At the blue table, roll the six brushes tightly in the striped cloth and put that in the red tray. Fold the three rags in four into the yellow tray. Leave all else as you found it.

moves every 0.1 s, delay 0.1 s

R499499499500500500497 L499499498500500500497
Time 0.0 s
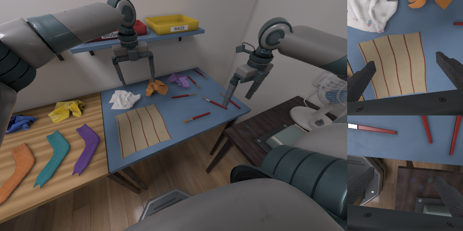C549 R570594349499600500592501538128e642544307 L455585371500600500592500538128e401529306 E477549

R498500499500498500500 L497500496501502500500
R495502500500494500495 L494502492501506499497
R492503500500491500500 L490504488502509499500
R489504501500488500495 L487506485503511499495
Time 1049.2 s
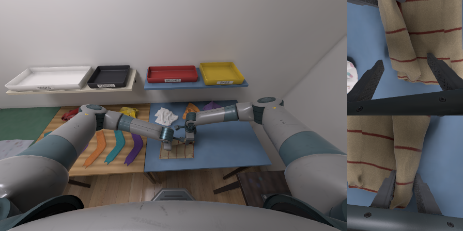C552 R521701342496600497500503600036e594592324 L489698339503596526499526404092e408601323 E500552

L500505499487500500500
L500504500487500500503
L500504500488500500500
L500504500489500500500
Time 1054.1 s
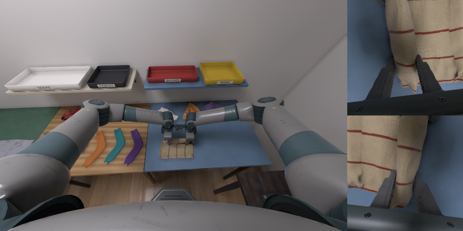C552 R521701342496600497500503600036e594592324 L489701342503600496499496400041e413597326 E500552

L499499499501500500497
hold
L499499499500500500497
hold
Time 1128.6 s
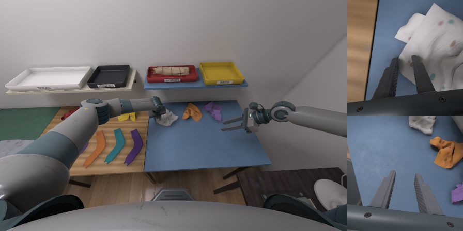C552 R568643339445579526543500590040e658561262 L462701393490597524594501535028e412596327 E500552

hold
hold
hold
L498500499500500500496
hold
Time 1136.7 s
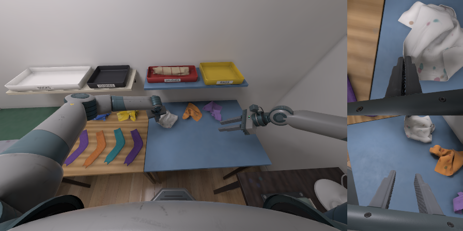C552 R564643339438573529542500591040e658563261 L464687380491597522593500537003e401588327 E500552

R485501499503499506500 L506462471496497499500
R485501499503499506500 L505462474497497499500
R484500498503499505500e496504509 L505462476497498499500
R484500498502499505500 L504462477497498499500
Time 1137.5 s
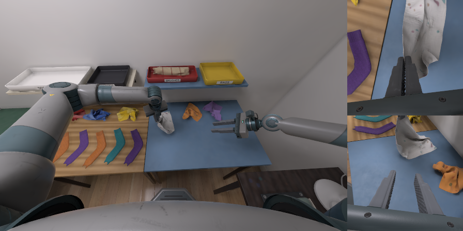C552 R553645339427560531539500592040e657567264 L468660362492599515590500543003e394575328 E500552

R481500497503499505500 L504460483497498499500
R480500497502499506500 L504459484498498499500
R479500496502499506500 L503457486498498499500
R478501496502499506500 L504455487498498499500e501474504
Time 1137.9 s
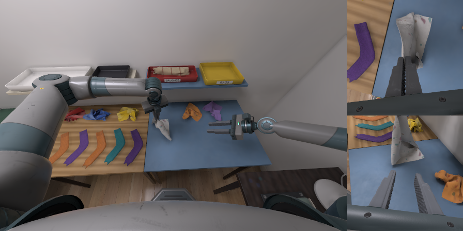C552 R547645338422554532538500593040e656571266 L470645356493599513589500546003e392568329 E500552

R476501495503499506500 L504452488498497499500
R475501495503499506500 L505449488498497499500
R475501495503499506500 L505447489498498499500
R474501495502499506500 L504447489498498500500
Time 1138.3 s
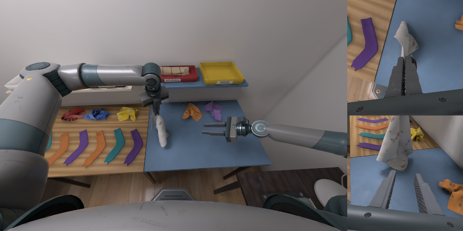C552 R539646337418547532537500593040e654577268 L472628351494599511587500549003e392558330 E500552

R474501495502499506500 L503448489498498500500
R475501494502499506500 L503450490498498499500e505469501
R477501494502499505500 L503454492
R479501495502500505500 L503459492499498499500
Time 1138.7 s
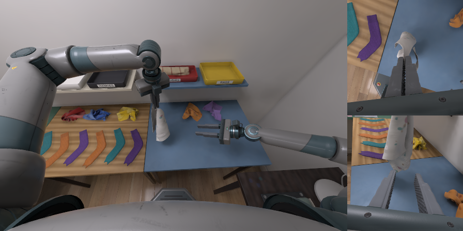C552 R530646336414540532535500594040e651586269 L474609348495599509586500551003e393547330 E500552

R483501496502500504500 L502466493
R486501497502500503500 L501473494499499500500
L500483496
R495499498500500501500
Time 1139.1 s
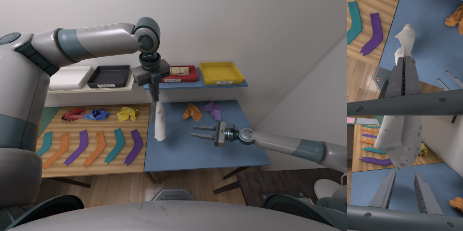C552 R524647335412535533535500594040e648593268 L475597346495600508585500552003e394539330 E500552

hold
hold
R499499499
hold
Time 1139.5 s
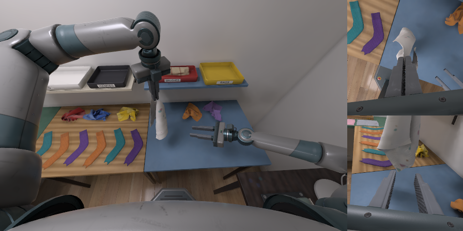C552 R523647334412534533535500594040e648594268 L475595346495600507585501552003e395538330 E500552

hold
hold
hold
hold
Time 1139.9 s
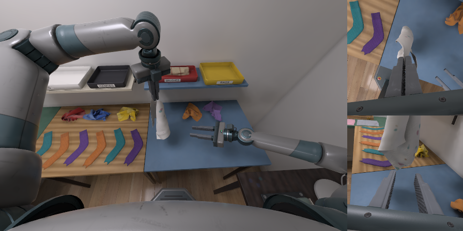C552 R523648334412534532535500594040e648594268 L475595346495600507585501552003e395538330 E500552

hold
L498500499
hold
hold
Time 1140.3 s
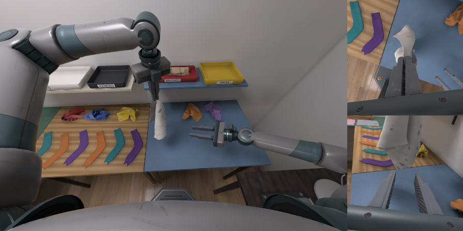C552 R523648334412534533535500594040e648594268 L475595346495600507585501552003e395538330 E500552

hold
hold
hold
hold
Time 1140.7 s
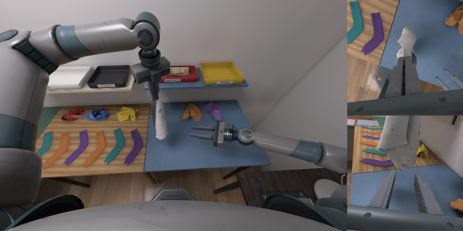C552 R523648334412534533535500594040e648594268 L475595346495600507585501552003e395538330 E500552

hold
hold
hold
hold
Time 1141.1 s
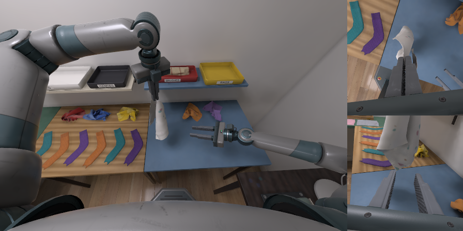C552 R523648334412534533535500594040e648594268 L475595346495600507585501552003e395538330 E500552

hold
hold
hold
hold
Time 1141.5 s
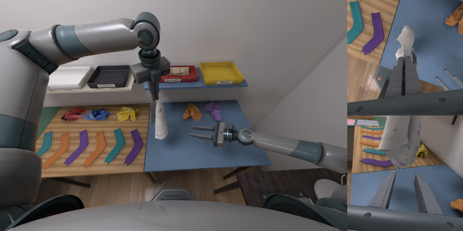C552 R523648334412534533535500594040e648594268 L475595346495600507585501552003e395538330 E500552

hold
hold
hold
hold
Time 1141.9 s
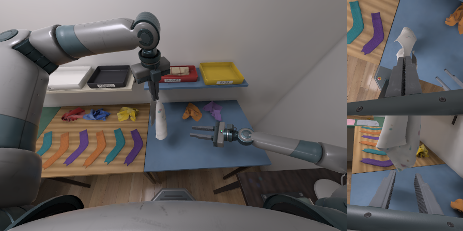C552 R523648334412534533535500594040e648594268 L475595346495600507585501552003e395538330 E500552

B499497494
B497488479
B494477462
B491470450
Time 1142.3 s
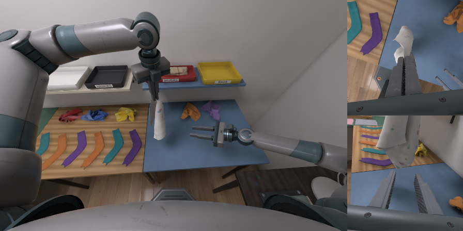C552 R524648334412535532535500594040e650594268 L476595346496600507585500552003e397538330 E500552

B490468445
B491471450
L497499498 B494479465
B497491484
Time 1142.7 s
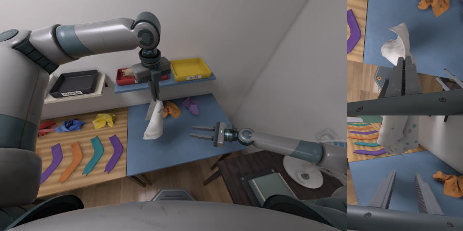C552 R522648334412534533535501594040e646594268 L475595345494600507585501552003e393538330 E500552

hold
hold
hold
hold
